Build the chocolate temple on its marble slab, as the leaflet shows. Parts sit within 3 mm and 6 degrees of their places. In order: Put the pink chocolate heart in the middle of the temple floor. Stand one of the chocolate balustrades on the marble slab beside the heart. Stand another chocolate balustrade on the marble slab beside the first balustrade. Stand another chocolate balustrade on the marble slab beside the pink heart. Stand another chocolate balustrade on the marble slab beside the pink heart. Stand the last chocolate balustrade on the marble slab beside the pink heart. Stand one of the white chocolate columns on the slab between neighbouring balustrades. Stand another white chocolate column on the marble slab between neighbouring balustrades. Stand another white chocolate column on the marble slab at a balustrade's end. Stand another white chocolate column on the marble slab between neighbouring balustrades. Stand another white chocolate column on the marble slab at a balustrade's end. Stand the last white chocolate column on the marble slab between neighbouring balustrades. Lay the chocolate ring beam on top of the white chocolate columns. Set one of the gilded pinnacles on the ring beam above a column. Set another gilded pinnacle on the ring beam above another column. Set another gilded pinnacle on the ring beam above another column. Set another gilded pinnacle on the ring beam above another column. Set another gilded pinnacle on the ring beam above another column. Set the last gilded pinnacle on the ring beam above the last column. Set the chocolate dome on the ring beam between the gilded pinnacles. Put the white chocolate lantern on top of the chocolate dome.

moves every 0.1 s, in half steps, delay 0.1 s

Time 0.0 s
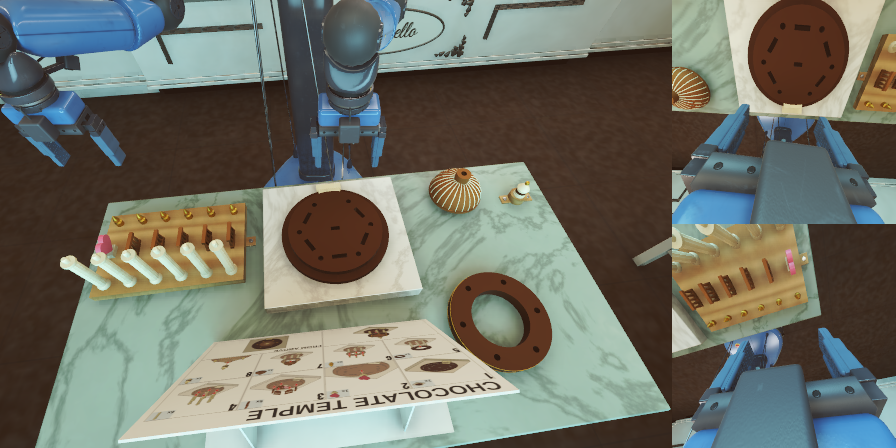C558 R385613361500600500400500498094e410577434 L504613361500600500400500498094e522578436

hold
B502503499
B507510498
B515519496
B521527493
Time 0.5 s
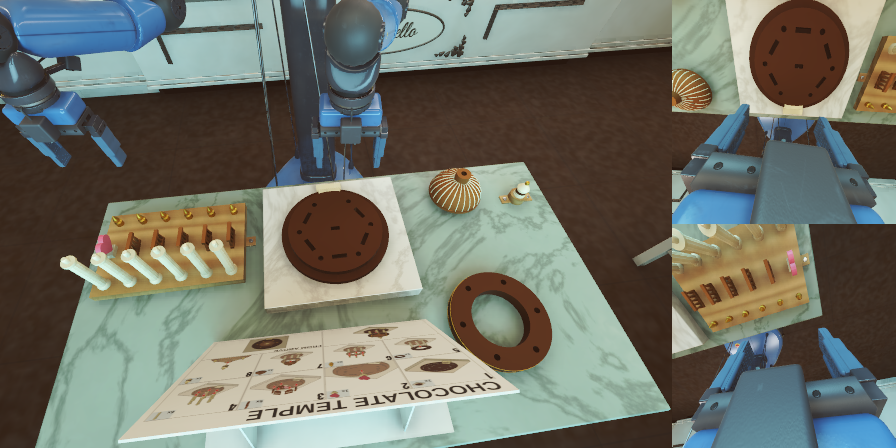C558 R387613360501600500400501499094e414577431 L506612359501600499400501499094e526578432

R509500492 B526533492
B529537491
B530538491
B527536491
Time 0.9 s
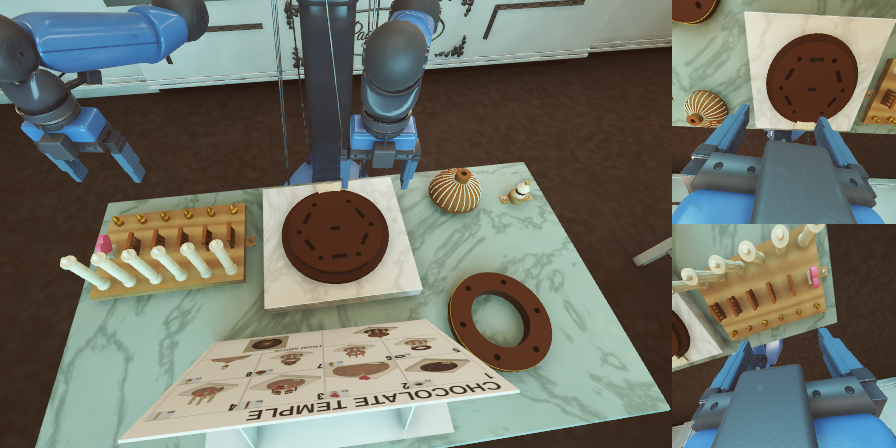C558 R402613347500600500400500502094e428577420 L522613343500600500400500502094e540578419

B523531492
B519525494
B513516496
B506507498
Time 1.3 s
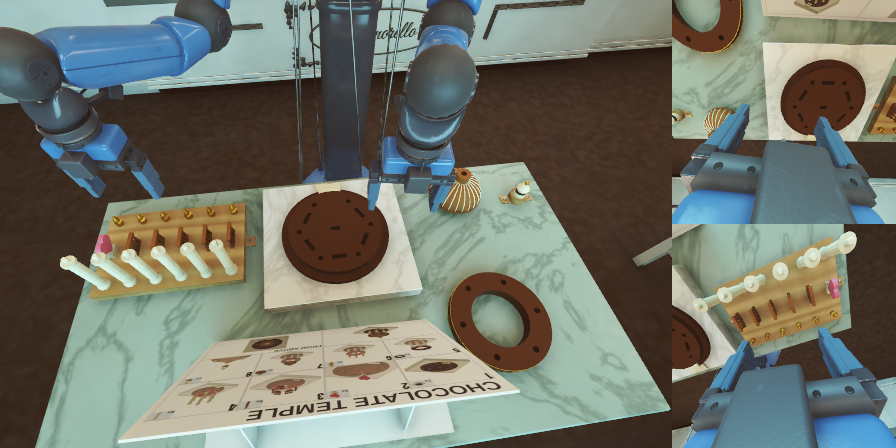C558 R409613342500600500400500504094e438577413 L528613336500600500400500504094e550578409

hold
hold
hold
hold
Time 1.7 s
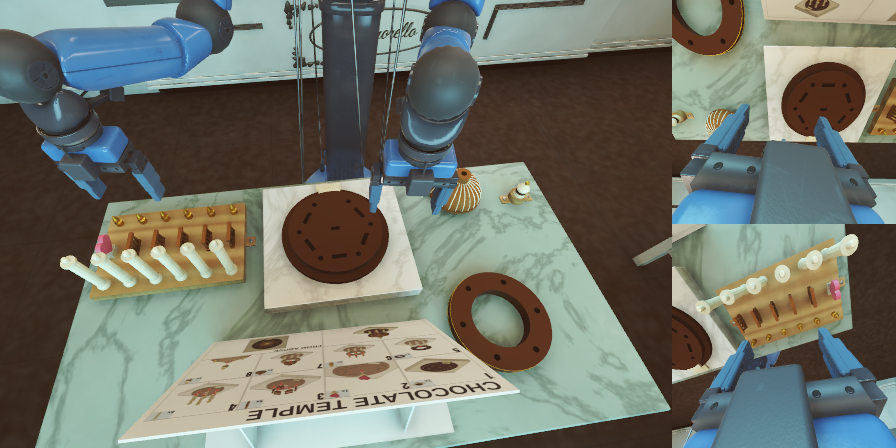C558 R408613342500600500400500504094e438577413 L527613336500600500400500504094e550578409

hold
hold
hold
hold
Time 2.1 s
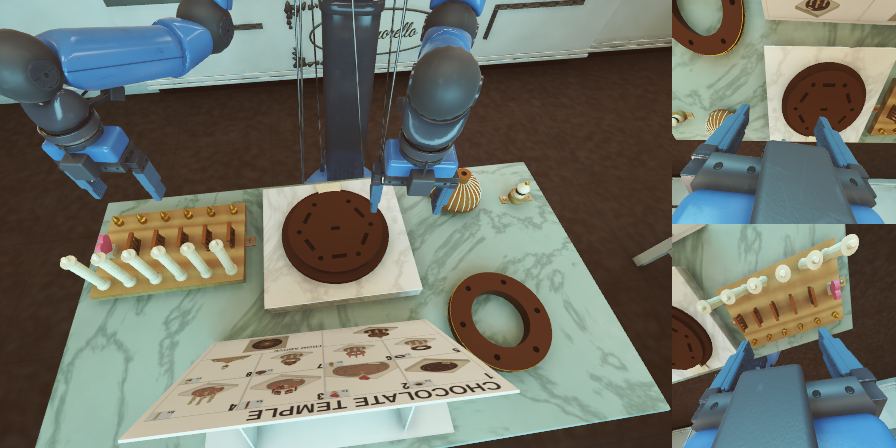C558 R409613342500600500400500504094e438577413 L528613335500600500400500504094e550578409

hold
R487504500497498500460 L509504498499498498472
R476512496497496500460 L524512491497494500500
R458524493494494499460 L544526484494486499500
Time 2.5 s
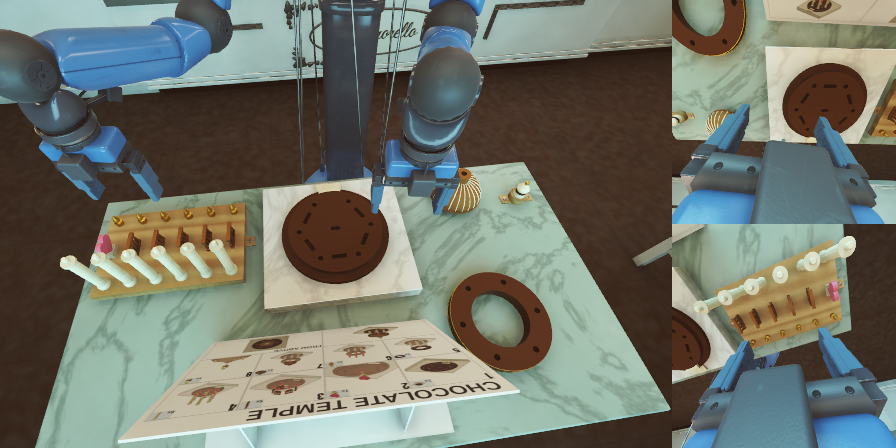C558 R406614342500600499400500502094e437577413 L530614335500600499400500502094e551578409

R439536488490492500500 L562536478490482498500
R425546487487490500500 L575544472489478496500
R419550486487488500460 L581546470488476495500
R422558487487488500470 L582548471486476496500
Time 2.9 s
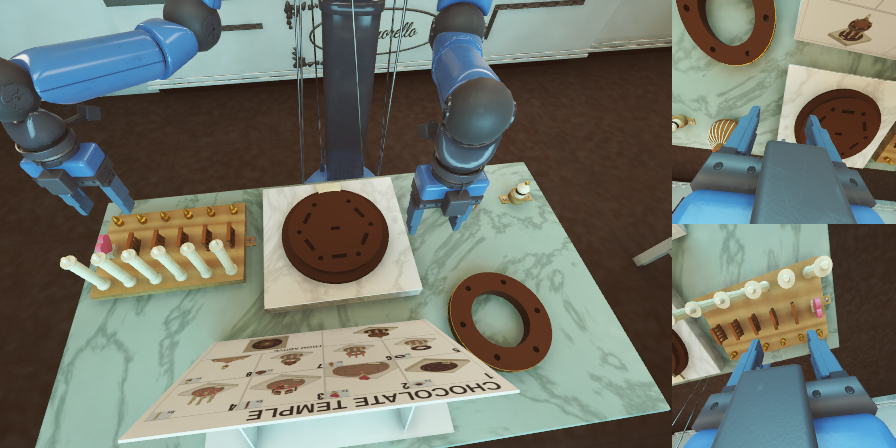C558 R391624339501600491400501495050e431575412 L546623329503600492401502485066e556579412

R429566489487488500500 L585548471486476496500
R441576491488490502500 L587548470486474496500
R454580491491494502500 L586548469486474496500
R473576496 L586548469486474496500
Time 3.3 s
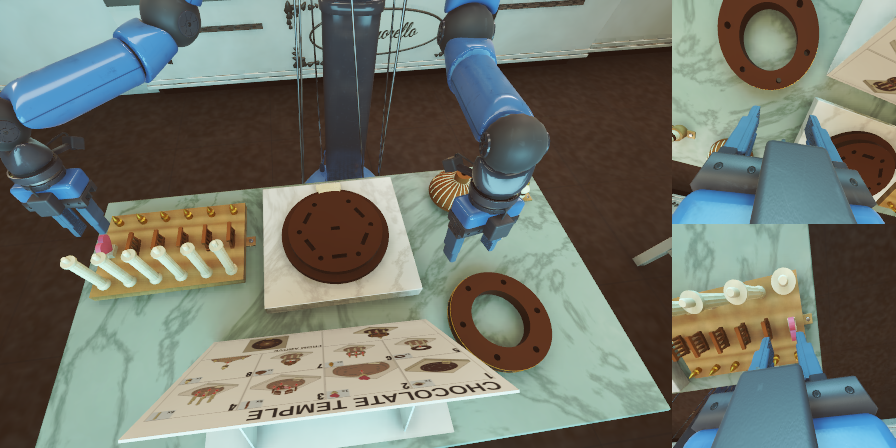C558 R377642336503599484401501487034e424571409 L567636322509598483407503464066e561580412

R490562498496498501500 L586548469486474496500
R499546498 L586548469486476493500
R500530500 L586546469486476493500
R500514500 L578542472486476496500
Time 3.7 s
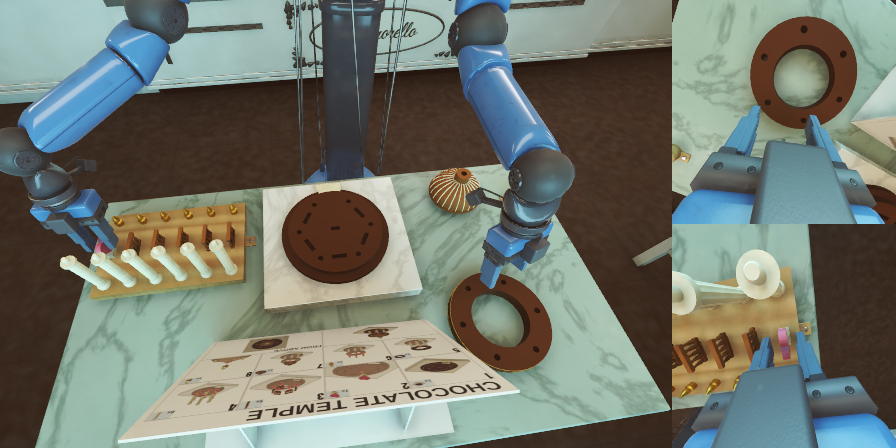C558 R377651336503598482401500486034e421569407 L584645316516596477414502449066e565578408

R500504500 L569536477489480496500
L550526482493486498500
L530514489494492499500
L513506494496496498500
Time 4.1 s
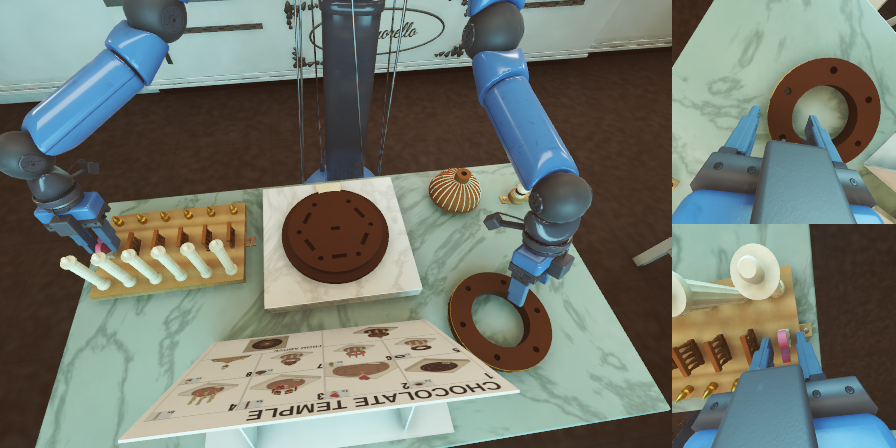C558 R377652336503598482401500487034e421569407 L595651312520594473420500440066e569575404

L504502499499498498500
hold
hold
hold
hold
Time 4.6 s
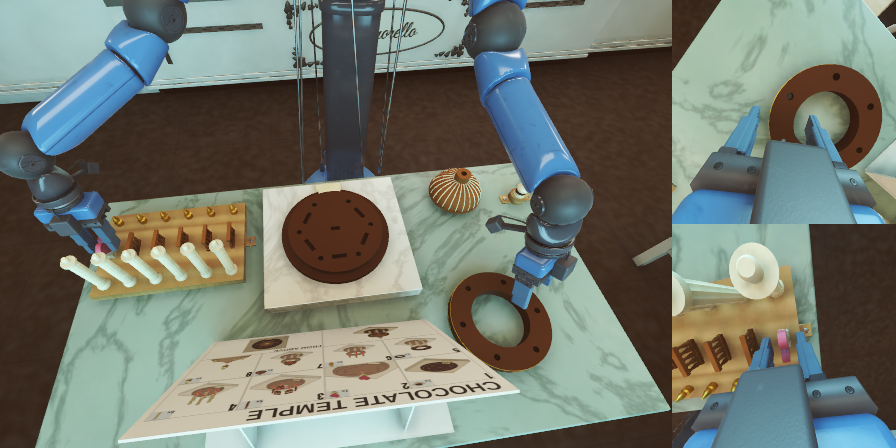C558 R377652336503598482401500487034e421569407 L596652312521594473421500439066e569575404

hold
hold
R500498500
hold
hold
hold
R500500500500500500473
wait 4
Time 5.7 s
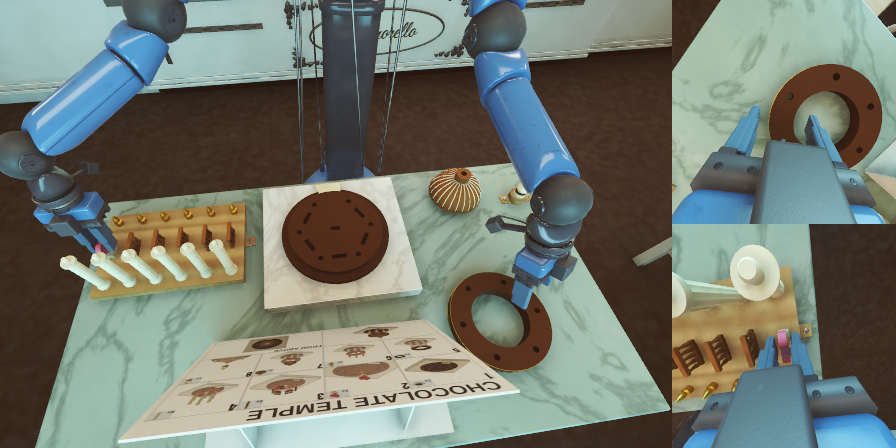C558 R377652336503598482401500487009e421569407 L596652312521594473421500439066e569575404

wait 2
R501498502500500500497
R501492502
R500480500
R506460501500498500500
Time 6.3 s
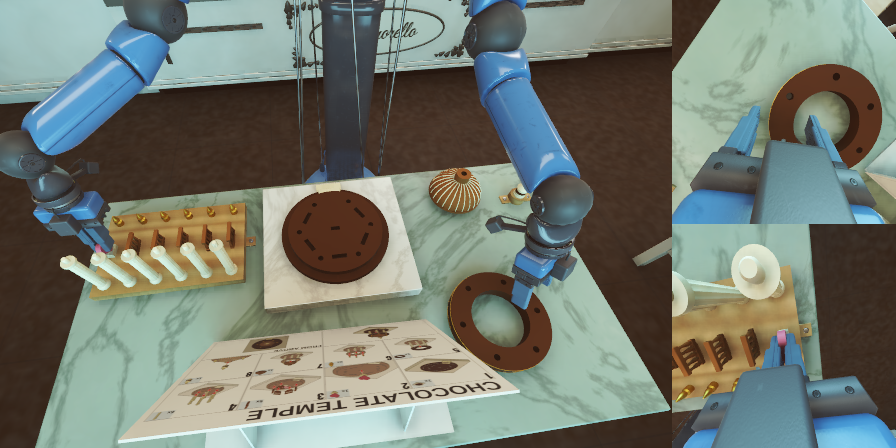C558 R377651336503598482401500487009e422569408 L595652312521594473421500439066e569575404

R517438502500494500500
R542430504500486500500
R572436506500476500500
R594454508502468499500
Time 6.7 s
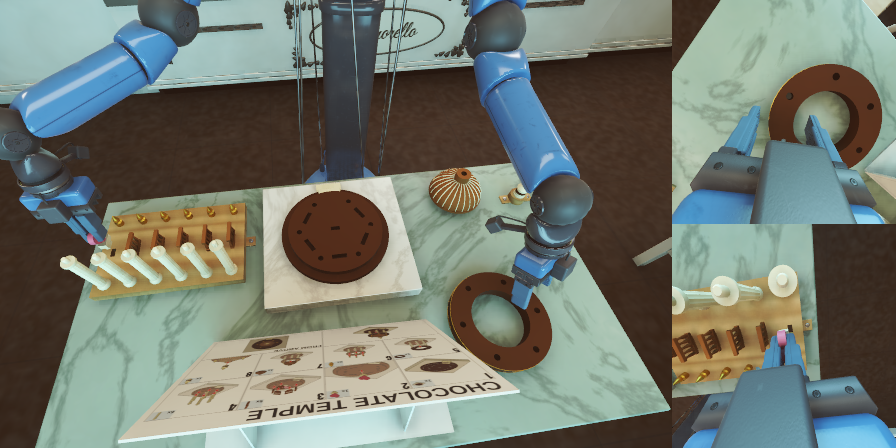C558 R385636337504598482403500476009e428575413 L595652312521594473421500439066e569575404

R604470507502464499500
R606484506502462499500
R604492507500460500500
R604496507499460498500
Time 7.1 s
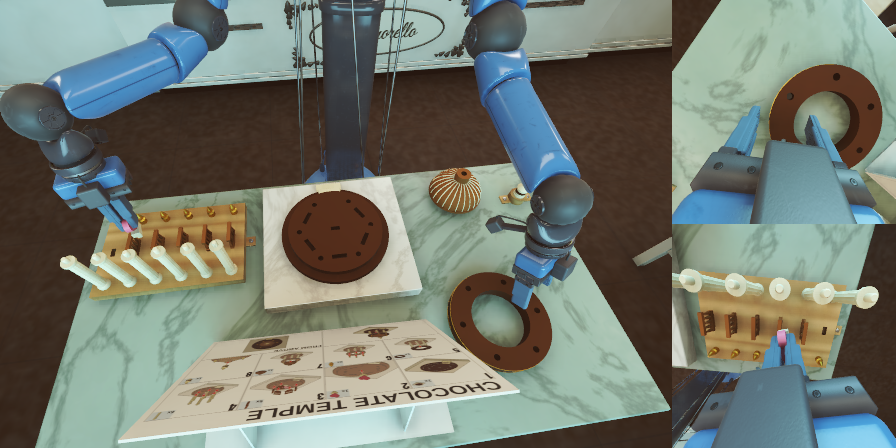C558 R408631338508598485413499450009e438579419 L596652312521594473421500439066e569575404

R603498509500462497500
R600496508502462499500
R599496507500462500500
R597496508499462498500
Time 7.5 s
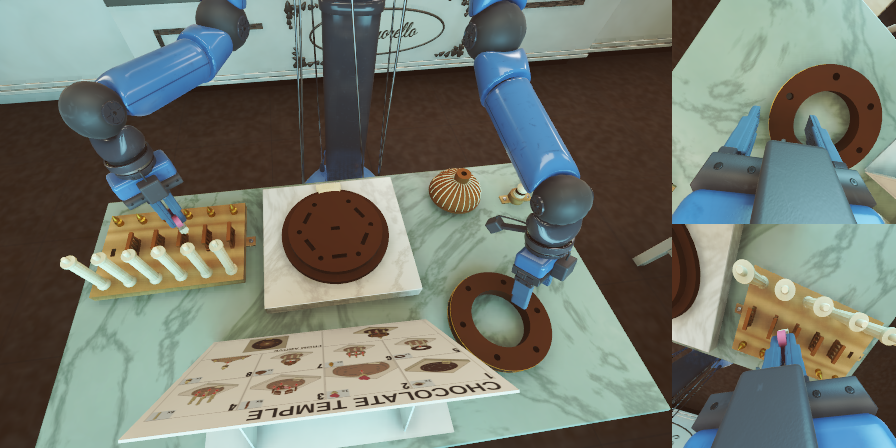C558 R430631340512598488431500427009e446582424 L596652312521594473421500439066e569575404

R597496508500462497500
R597496508502462499500
R597494508500462500500
R597494508500462500500
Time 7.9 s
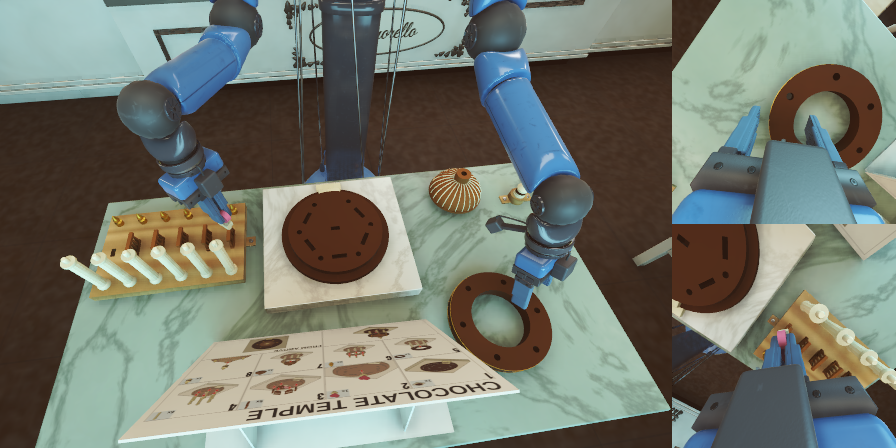C558 R449630342515598492452500412009e451583426 L596652312521594473421500439066e569575404

R597496508500464497500
R600496508500464497500
R601496510500462500500
R603496509500462500500
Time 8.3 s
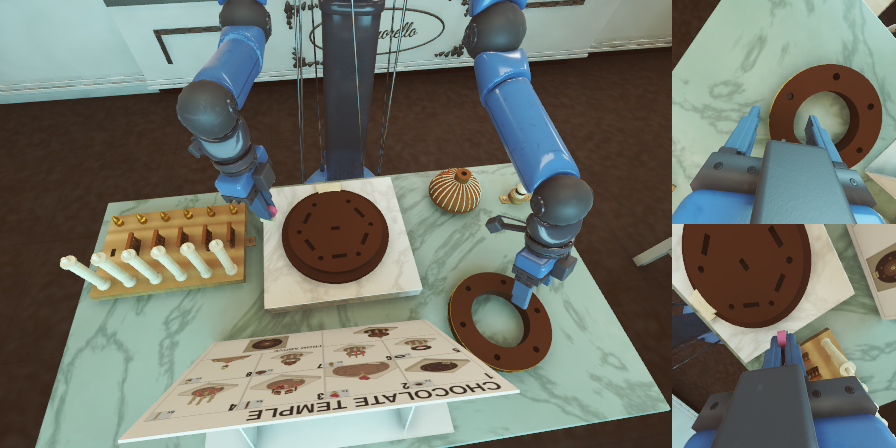C558 R474629344517599497482500402009e456582425 L596652312521594473421500439066e569575404

R604498507500462497500
R597508508500466497500
R584522508500470500500
R561528505500478500500
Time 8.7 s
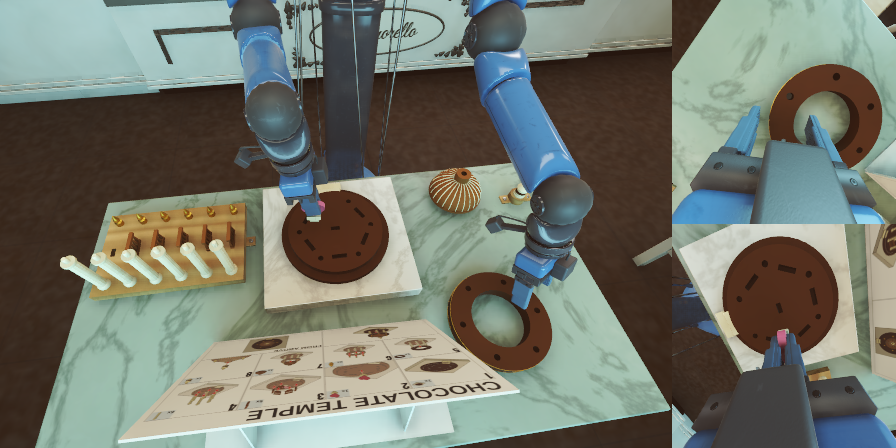C558 R493630346518598501506500400009e462581421 L596652312521594473421500439066e569575404

R528530503
R506524501
R500512500499500498500
hold
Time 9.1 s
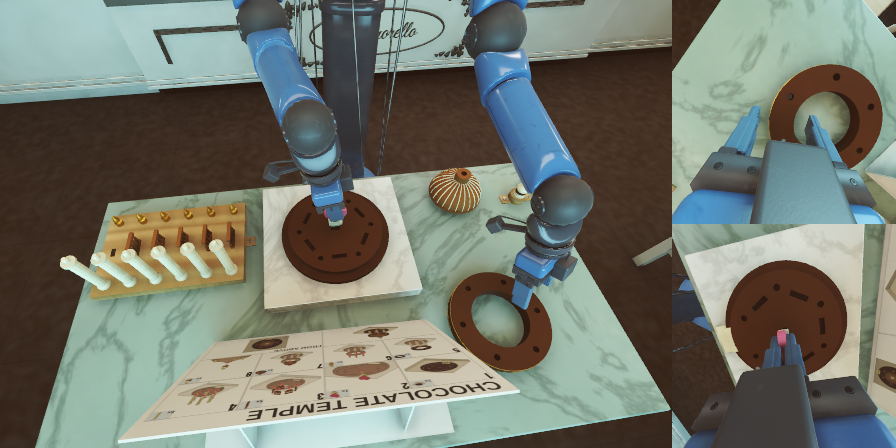C558 R499636347517598503513501401009e463581421 L596652312521594473421500439066e569575404

hold
hold
hold
R500506500
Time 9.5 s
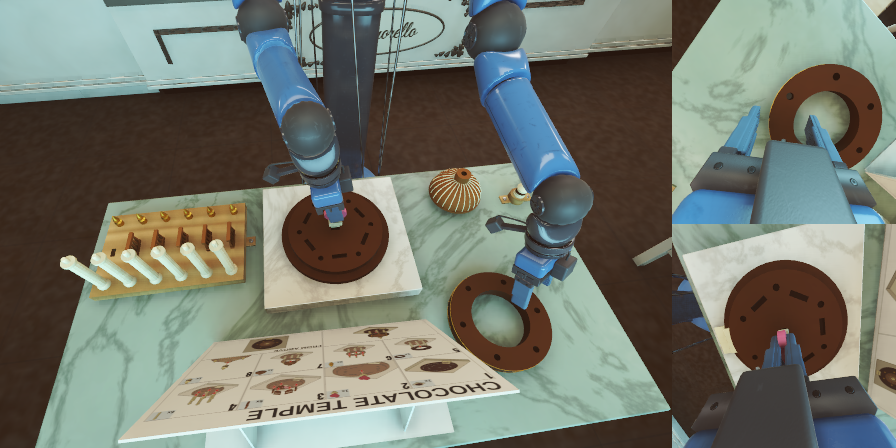C558 R499636347518598502513500401009e463581421 L596652312521594473421500439066e569575404

R500512500
R501516502
R501518502
R500516500
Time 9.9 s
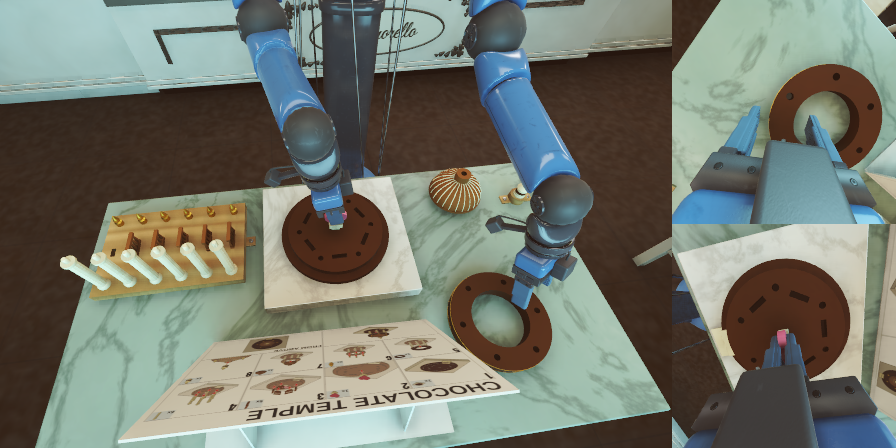C558 R499640347518598503513500401009e463581421 L596652312521594473421500439066e569575404

R500512500
R500506500
R498502501
hold
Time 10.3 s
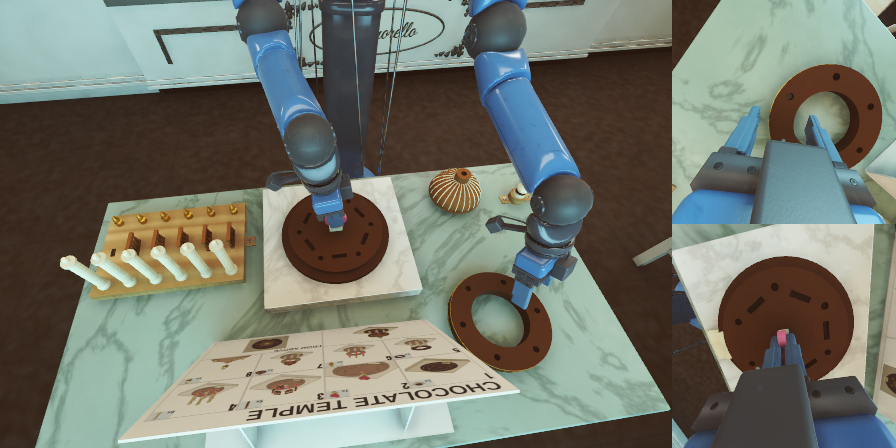C558 R499642347518598502513500401009e463581421 L596652312521594473421500439066e569575404

hold
hold
hold
R500500500500500500525
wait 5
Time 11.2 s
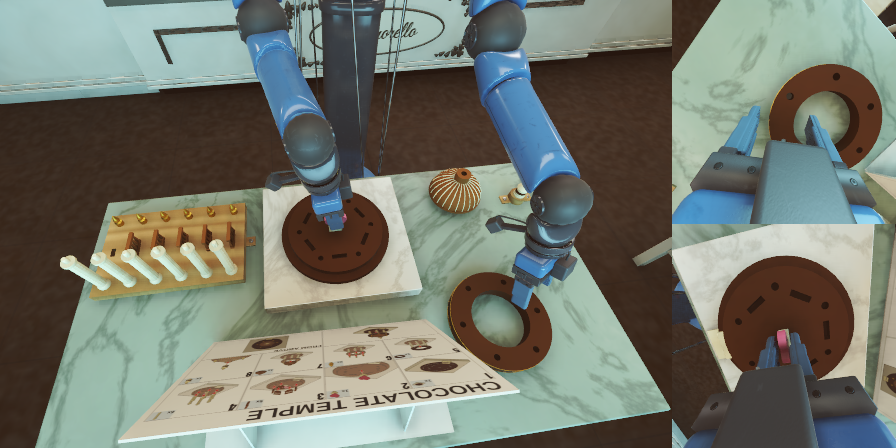C558 R499642347518598502513500401033e463581421 L596652312521594473421500439066e569575404

hold
hold
R500486500
R498472501
R493464501500504500497
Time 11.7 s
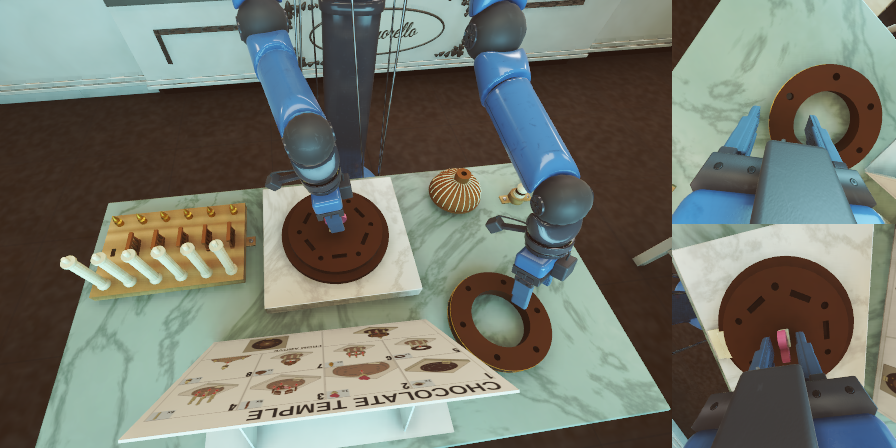C558 R499640346518598502513500401034e463581421 L596652312521594473421500439066e569575404

R484462500501510502497
R473470499503520503500
R460484499503528503500
R454496501503534503500
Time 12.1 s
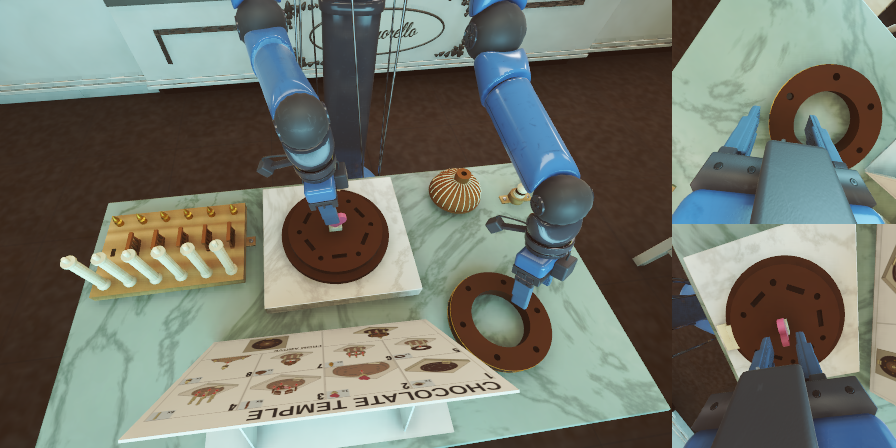C558 R493632346517599501499501400031e461581422 L596652312521594473421500439066e569575404

R453502500503536503500
R455506498504536505500
R455508498504534505500
R455508498503534503500
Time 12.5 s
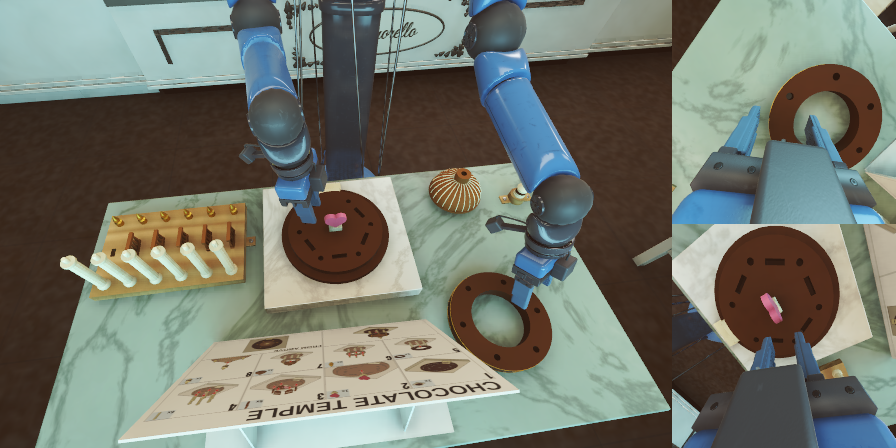C558 R485633346514599499475503403031e459582424 L595652312521594473421500439066e569575404

R455508498503536503500
R456510500504536505500
R456510500504536505500
R456508500501536504500
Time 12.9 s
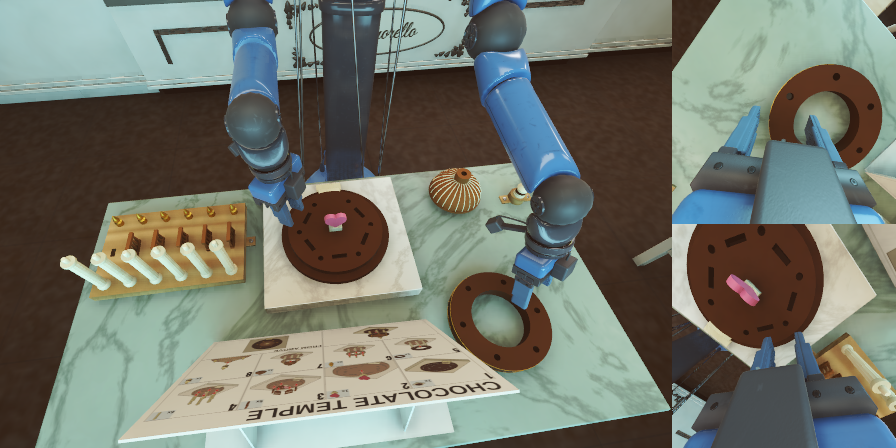C558 R475635346511599498450504414031e456583426 L596652312521594473421500439066e569575404

R456508500501534504500
R456510500504534505500
R456510500504536505500
R456508500503536503500
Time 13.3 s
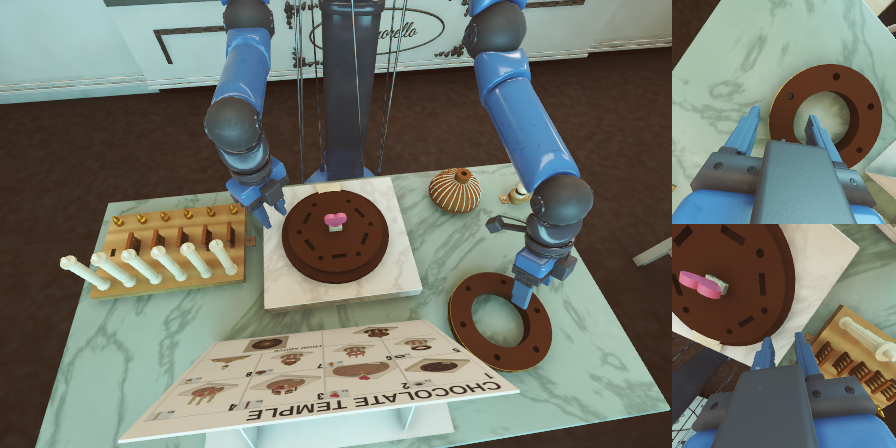C558 R464638345507600498426504433031e455583426 L596652312521594473421500439066e569575404

R456508500503536503500
R456510500504536505500
R455512498502534506500
R453514500501534504500
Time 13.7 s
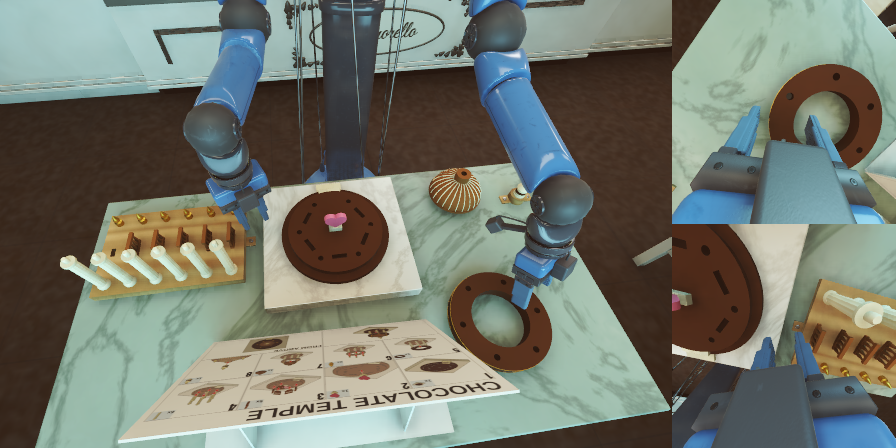C558 R455640345504600498412503453031e453583426 L596652312521594473421500439066e569575404

R453516500503536503500
R453520500504534505500
R456528500503532503500
R467538501501524502500
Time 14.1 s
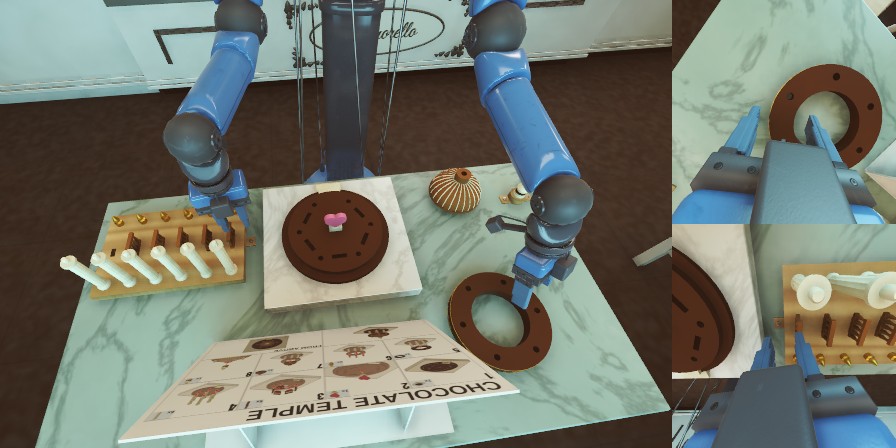C558 R443645345501600500402501480031e451582425 L596652312521594473421500439066e569575404

R480546501500514503500
R493540501
R498530501
R500516500500500500500
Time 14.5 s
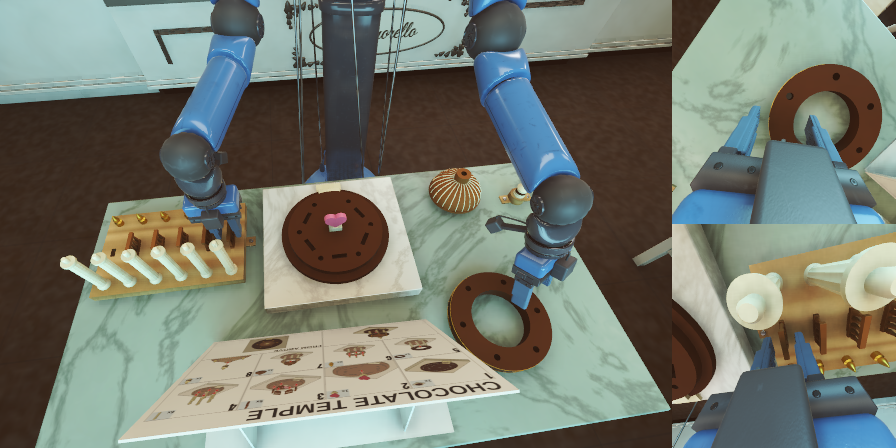C558 R441654345500600500401500487031e450582423 L596652312521594473421500439066e569575404

hold
R500500500
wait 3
R501500502500500500489
R501500502500500500475
hold
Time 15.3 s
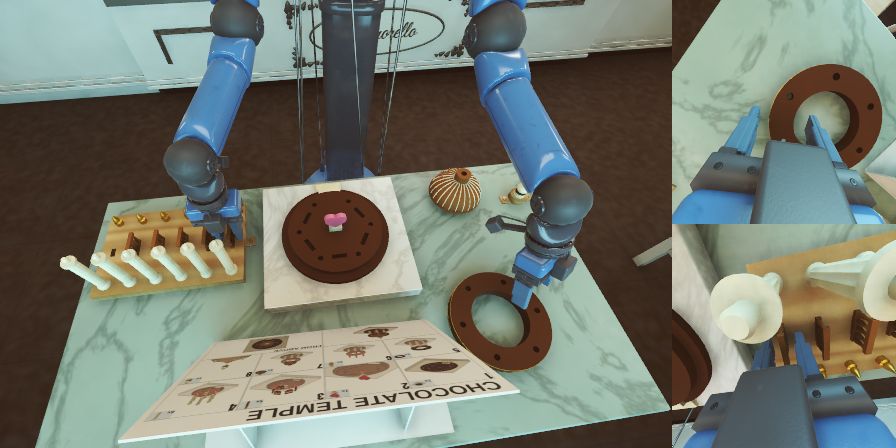C558 R441655345500600500401500487031e450582423 L596652312521594473421500439066e569575404

hold
hold
hold
hold
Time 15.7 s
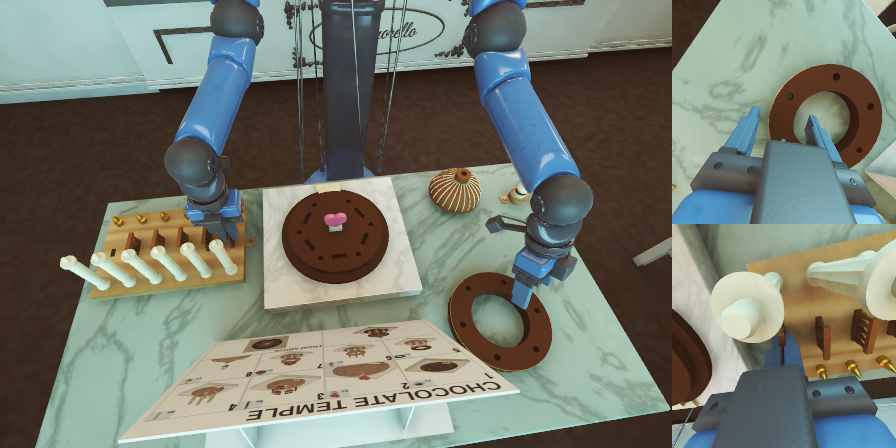C558 R441655345500600500401500487007e450582423 L596652312521594473421500439066e569575404

R500498500
R500486500
R502472499
R513454497500502500500
R531440493500506500500
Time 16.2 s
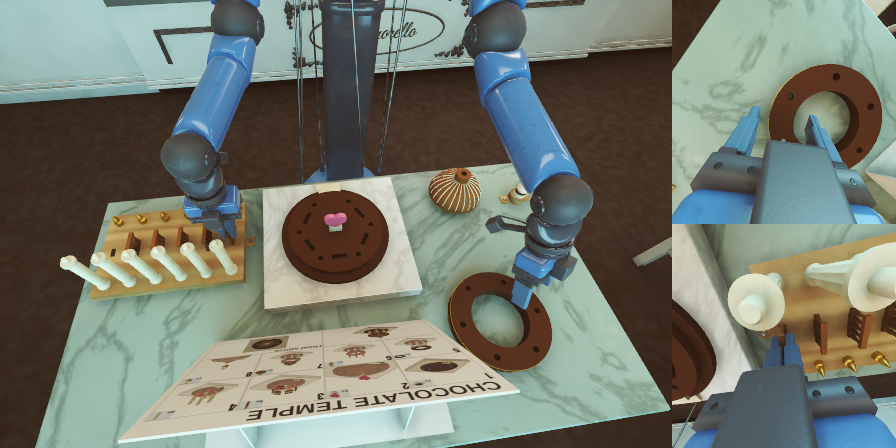C558 R442649345500600500401500487007e451582424 L595652312521594473421500439066e569575404

R558442486500512500500
R580452478500516500500
R595464474500520500500
R599472473502522499500
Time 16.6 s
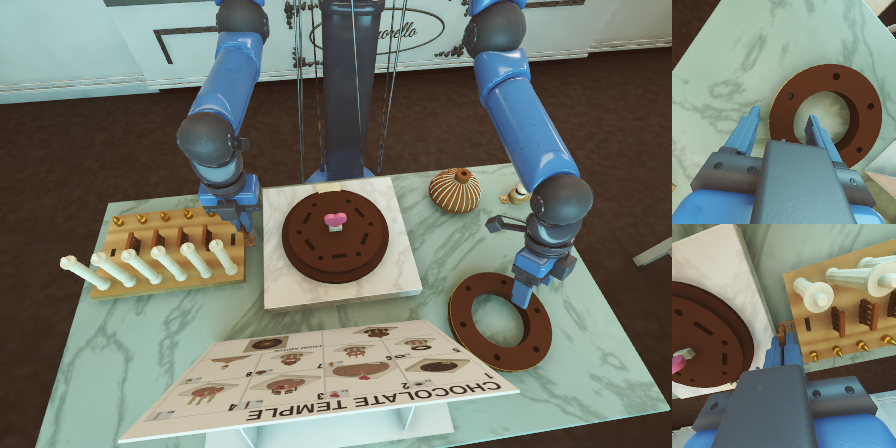C558 R458638341500600499400500499007e455581421 L596652312521594473421500439066e569575404

R601478474502520499500
R602480476500520500500
R603480480500522500500
R602480486500522500500
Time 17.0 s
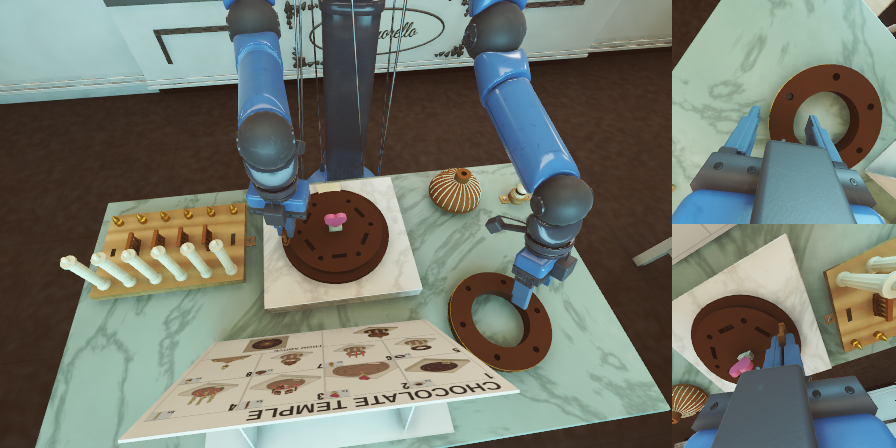C558 R481634335499600500401499515007e462578413 L596652312521594473421500439066e569575404

R601480494500520500500
R603480503499520498500
R601484516499520498500
R591496526500518500500
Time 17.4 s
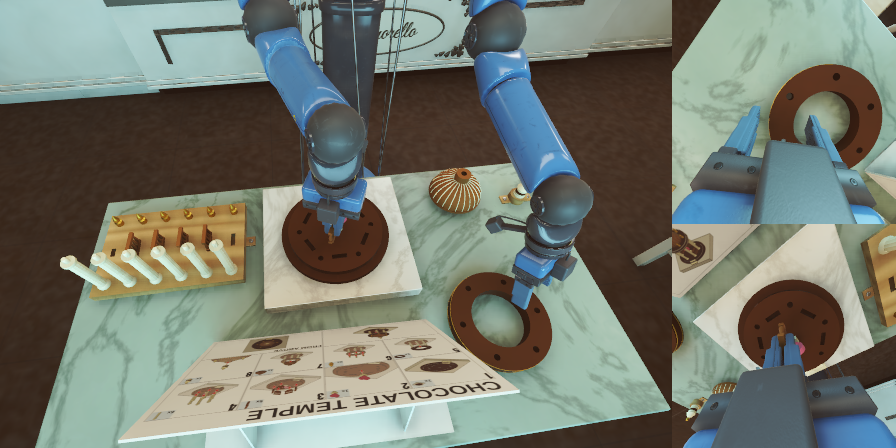C558 R506630337499600500405499532007e471575409 L596652312521594473421500439066e569575404

R569522524500514500500
R544544516500510497500
R520544509500504497500
R505532503
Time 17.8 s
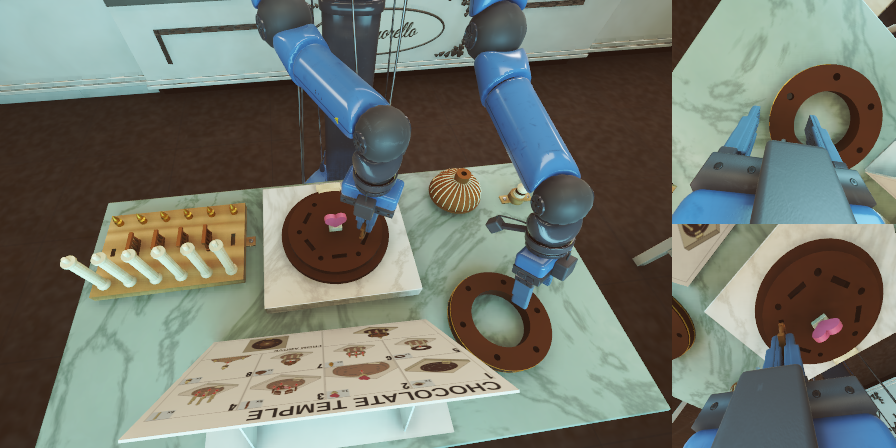C558 R514638340499600500407499538007e476574410 L596652312521594473421500439066e569575404

R500518500
hold
hold
hold
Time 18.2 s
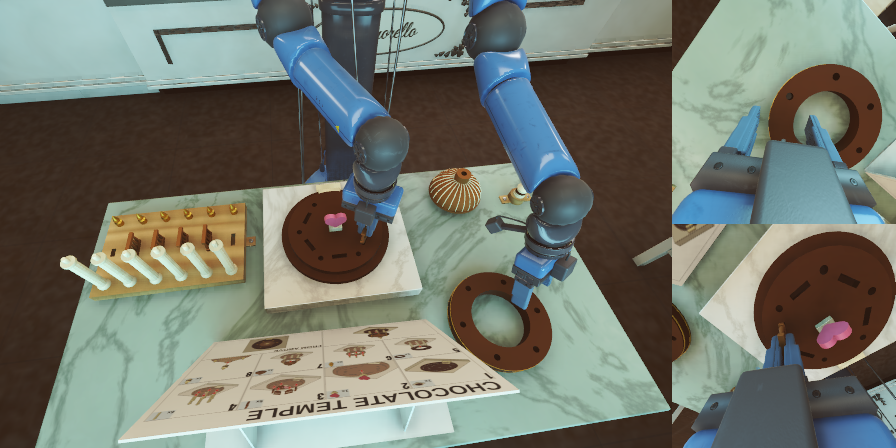C558 R514639340500600500407499538007e476574409 L596652312521594473421500439066e569575404

hold
R498506501
R498514501502500499500
R500516500
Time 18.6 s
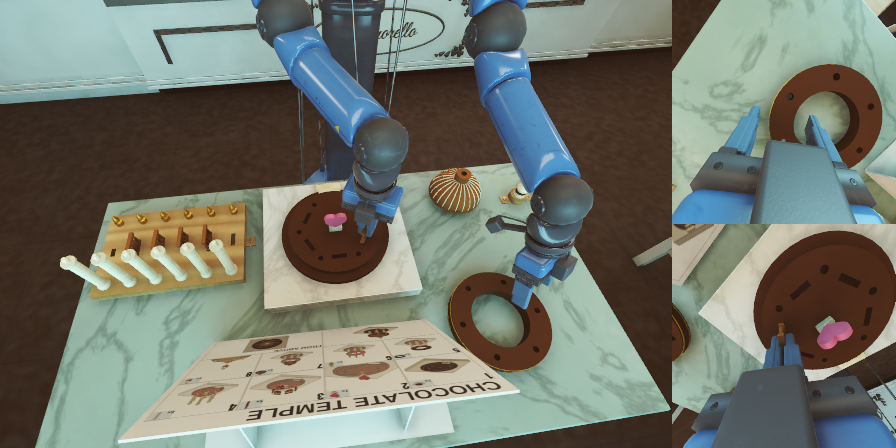C558 R514641340500600501407500538007e476574409 L596652312521594473421500439066e569575404

R502516499
R500516500
R498512501
R498506501
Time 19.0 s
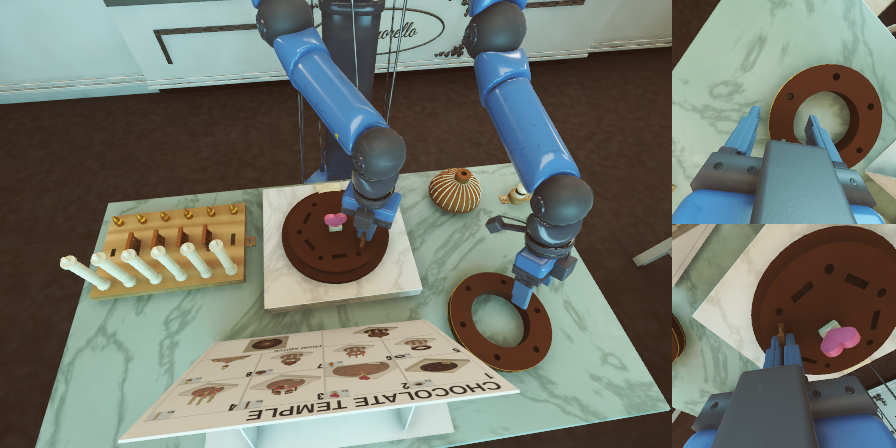C558 R514644340500600501407500538007e476573409 L596652312521594473421500439066e569575404

hold
hold
hold
hold
R500500500500500500525
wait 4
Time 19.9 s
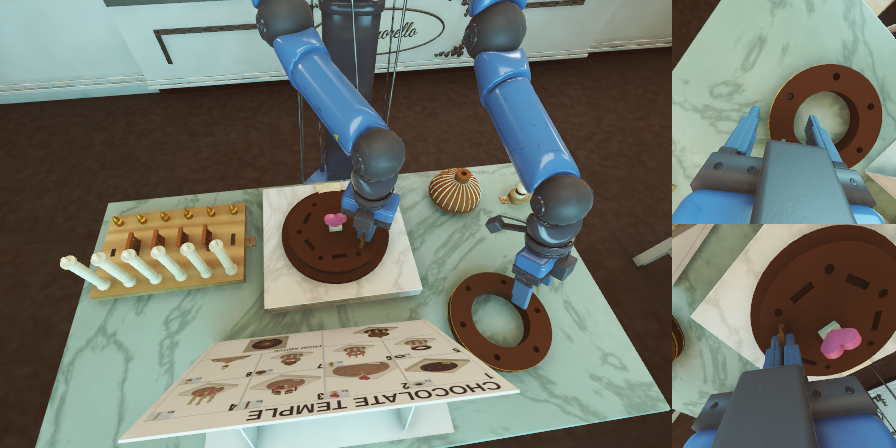C558 R514644340500600501407500538011e476573409 L596652312521594473421500439066e569575404

hold
hold
hold
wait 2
R501486502
